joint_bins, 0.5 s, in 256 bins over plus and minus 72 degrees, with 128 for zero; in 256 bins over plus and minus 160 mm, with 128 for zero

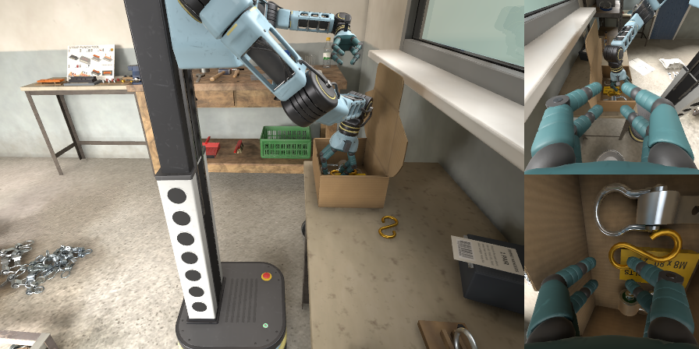R joints 41 4 -74 64 53 -84 60, 376 15 850, -23 1 -97, 97 -5 -23, 40, tips 19 -28 131, 19 28 131, -19 28 131, -19 -28 131. L joints 40 72 -45 81 142 -86 -5, 448 299 1154, -5 -90 -42, -100 5 0, 25, tips 18 21 132, 19 -21 131, -19 -20 131, -19 21 131. Torso joints 868. Base. Camera 186 -855 1327, -4 87 -49, 100 3 -4

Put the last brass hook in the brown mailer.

136 139 133 158 136 108 141 73 128 133 128 128 123 128 128 123 128 128 134 128 128 128 128 128 128 128 128 57 128 128 128 128 128 128 128 128 128 128 128 128 128 128 128 128
